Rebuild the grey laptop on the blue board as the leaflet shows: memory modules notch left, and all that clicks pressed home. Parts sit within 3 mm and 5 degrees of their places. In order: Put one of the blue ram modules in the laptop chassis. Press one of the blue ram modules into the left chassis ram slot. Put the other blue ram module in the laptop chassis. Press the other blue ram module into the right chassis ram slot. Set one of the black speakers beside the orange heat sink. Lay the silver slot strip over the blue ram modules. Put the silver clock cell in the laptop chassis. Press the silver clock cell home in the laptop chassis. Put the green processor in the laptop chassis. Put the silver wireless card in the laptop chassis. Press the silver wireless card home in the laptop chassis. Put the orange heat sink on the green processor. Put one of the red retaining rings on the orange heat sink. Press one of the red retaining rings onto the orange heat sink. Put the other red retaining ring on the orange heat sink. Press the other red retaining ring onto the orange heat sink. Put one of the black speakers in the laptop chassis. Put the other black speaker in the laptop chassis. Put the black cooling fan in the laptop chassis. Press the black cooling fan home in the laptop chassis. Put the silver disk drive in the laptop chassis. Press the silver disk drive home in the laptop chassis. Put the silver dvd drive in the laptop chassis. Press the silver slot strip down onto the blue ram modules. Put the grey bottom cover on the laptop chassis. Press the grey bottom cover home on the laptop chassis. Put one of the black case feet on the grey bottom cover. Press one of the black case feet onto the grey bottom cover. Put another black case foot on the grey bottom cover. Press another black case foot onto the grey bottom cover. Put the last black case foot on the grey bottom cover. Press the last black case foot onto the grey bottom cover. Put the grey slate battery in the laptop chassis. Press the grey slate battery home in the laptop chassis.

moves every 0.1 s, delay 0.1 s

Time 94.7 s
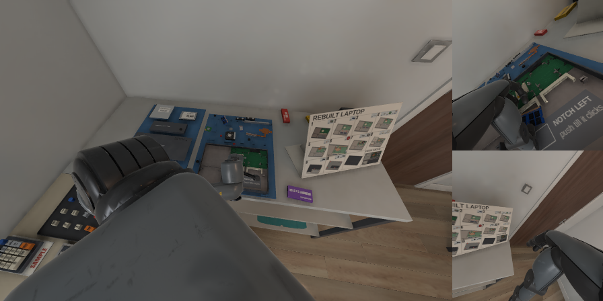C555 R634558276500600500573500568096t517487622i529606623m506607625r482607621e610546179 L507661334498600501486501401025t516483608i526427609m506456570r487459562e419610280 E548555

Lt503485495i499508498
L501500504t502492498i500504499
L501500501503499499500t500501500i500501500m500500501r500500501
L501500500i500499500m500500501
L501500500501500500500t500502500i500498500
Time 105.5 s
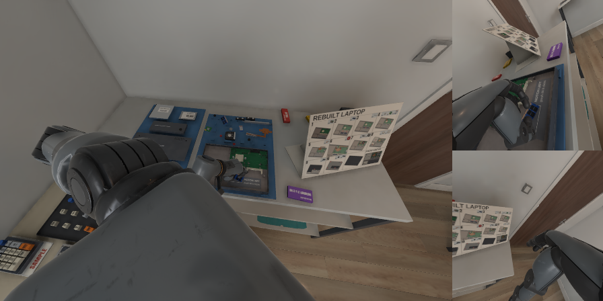C555 R634558276500600500573500568096t517487622i529606623m506607625r482607621e610546178 L505655321506600505412508454007t517470607i525438609m506456575r487460567e399572306 E548555

L501503496497522504500
L500507498498515503500
L500505499499507501500
hold
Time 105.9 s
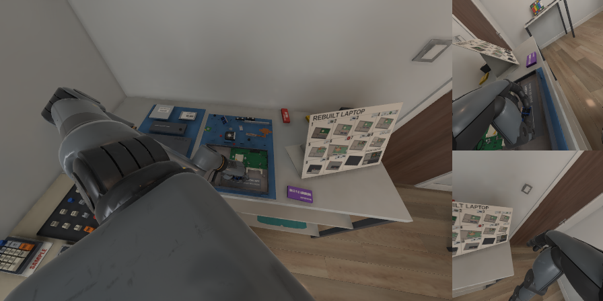C555 R634558276500600500573500568096t517487622i529606623m506607625r482607621e610546178 L505656318502600500401502485007t517470608i525437609m506456575r487460567e406561320 E548555

hold
L500500500500500500500
hold
hold
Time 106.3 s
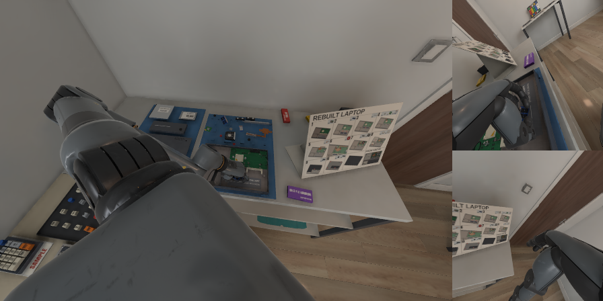C555 R634558276500600500573500568096t517487622i529606623m506607625r482607621e610546178 L505657318502600499401502487007t517470608i525437609m506456575r487460567e406560321 E548555

L500506501
L499511502501500499500
L500511501
L500509500
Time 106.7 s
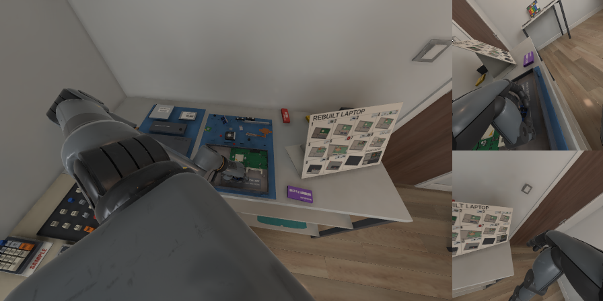C555 R634558276500600500573500568096t517487622i529606623m506607625r482607621e610546178 L505659319502600500401502487007t517470608i525437609m506456575r487460567e406563320 E548555

L500505500
Lt500501500
hold
L500502500t500502501
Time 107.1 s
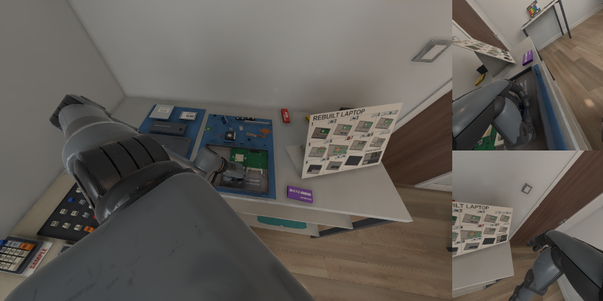C555 R634558276500600500573500568096t517487622i529606623m506607625r482607621e610546178 L505661319503600500401503487006t517469607i525437609m506456575r487460567e406565320 E548555

hold
Lt500502502
L500502501
L500502504
L500501508
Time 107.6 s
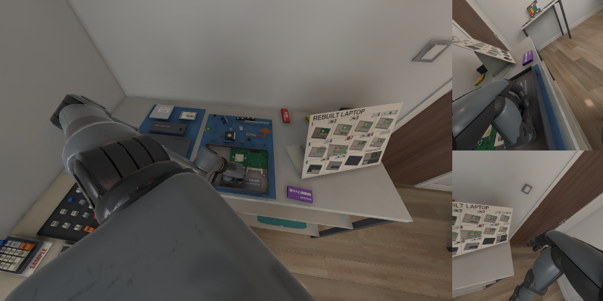C555 R634558276500600500573500568096t517487622i529606623m506607625r482607621e610546178 L505661319503600500401502487007t518470607i525437609m506456575r487460567e406565320 E548555

L501501511t499502502
L501501512t498502502
L501501511
L501501510
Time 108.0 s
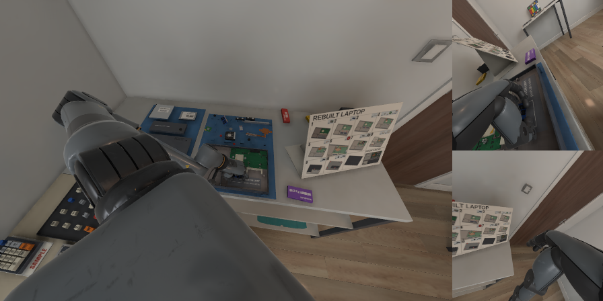C555 R634558276500600500573500568096t517487622i529606623m506607625r482607621e610546178 L506661323502600500401502487008t518471608i525437609m506456575r487460567e407564321 E548555

hold
hold
L499499499
L499496497t499501501
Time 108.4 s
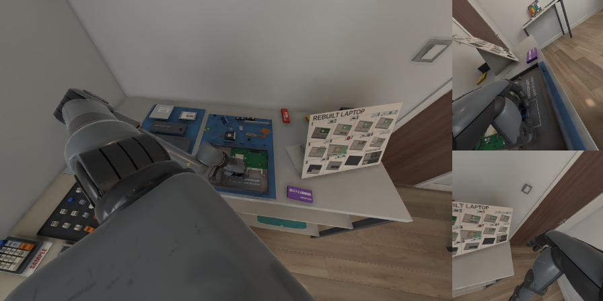C555 R634558276500600500573500568096t517487622i529606623m506607625r482607621e610546178 L506661325502600500401502487008t517471608i525437609m506456575r487460567e408563322 E548555

L499493497
L499492498t500499499
L500494498t501499499
hold
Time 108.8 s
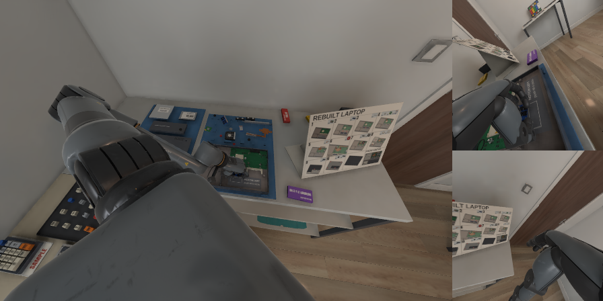C555 R634558276500600500573500568096t517487622i529606623m506607625r482607621e610546178 L506658324503600500401503487009t517471608i525437609m506456575r487460567e407561322 E548555

hold
hold
L500494502500496499500t500506500i501494500
L500489502501490499500t500511500i501488500
L500493502502482498500t500513501i501485502e488515481
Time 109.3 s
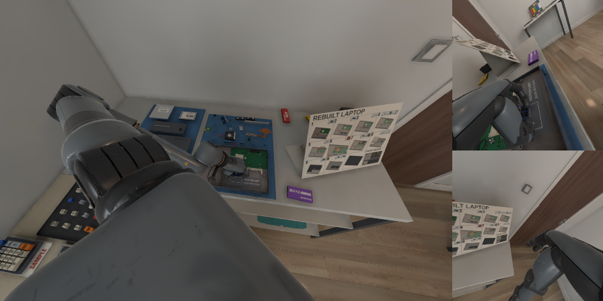C555 R634558276500600500573500568096t517487622i529606623m506607625r482607621e610546178 L506657324503600500401503484009t517472608i526436609m506456575r487460567e406560321 E548555

L500498504503475498500t500511502e485531470
L500499505503472497500e487540462
L500499505503471497500e491542460
L500500505503471497500e498542461
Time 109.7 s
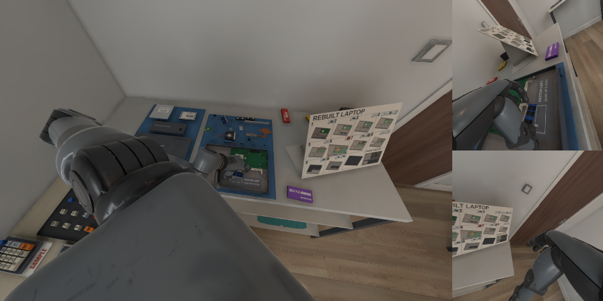C555 R634558276500600500573500568096t517487622i529606623m506607625r482607621e610546178 L506655326505600505412507452030t517485609i527421611m506456575r487460567e401571310 E548555

L501500504503472498500
L501501504503472498500
L501500505504472497500
L501500504504472497500e520536470
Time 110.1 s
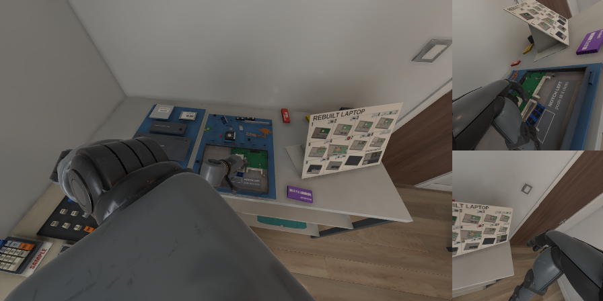C555 R634558276500600500573500568096t517487622i529606623m506607625r482607621e610546178 L506655328505599512442513420031t517486610i527421611m506456575r487460567e402589293 E548555

L501500504503473498500e524533475
L502501504502477498500e523527480
L501502503502482499500
L500502501501490500500
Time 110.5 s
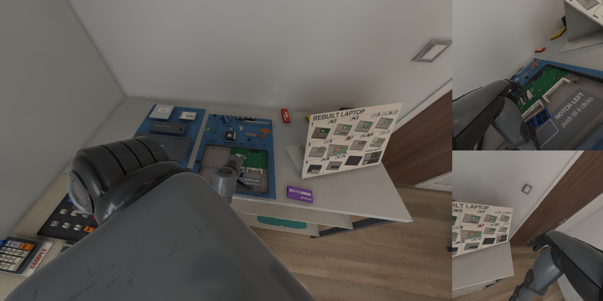C555 R634558276500600500573500568096t517487622i529606623m506607625r482607621e610546178 L506655330503598518478519404031t517486610i527421611m506456575r487460567e411603281 E548555

L500501500500497500500
hold
hold
hold
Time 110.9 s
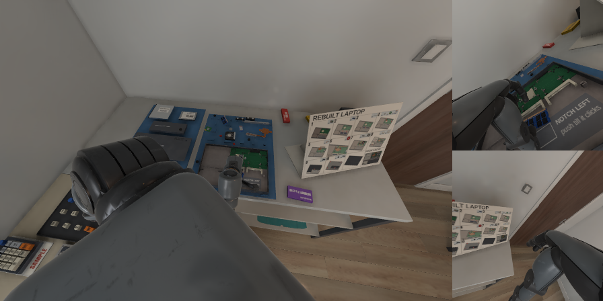C555 R634558276500600500573500568096t517487622i529606623m506607625r482607621e610546178 L506655330502598520487520403031t517486610i527421611m506456575r487460567e414606279 E548555

hold
L501505502
L502510504500500501500
L502510503
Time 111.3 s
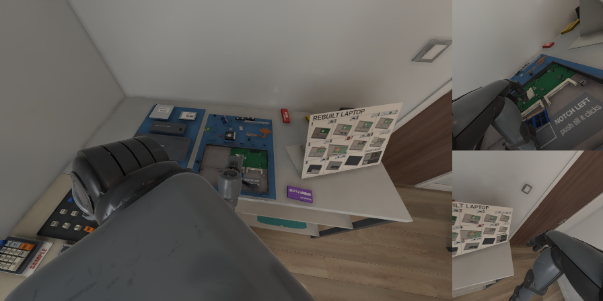C555 R634558276500600500573500568096t517487622i529606623m506607625r482607621e610546178 L506657331501598520487520403031t517486610i527421611m506456575r487460567e414606279 E548555

L500509500
hold
L499503499499500500500
hold
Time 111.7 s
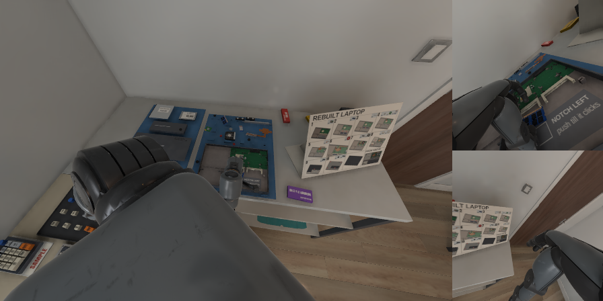C555 R634558276500600500573500568096t517487622i529606623m506607625r482607621e610546178 L507659332501598519487519403030t517485609i527421611m506456575r487460567e415607280 E548555

Lt500502500
hold
Lt500502500
L499502500t500502501
L499501502501500500500t500503501
L500500503502500500500
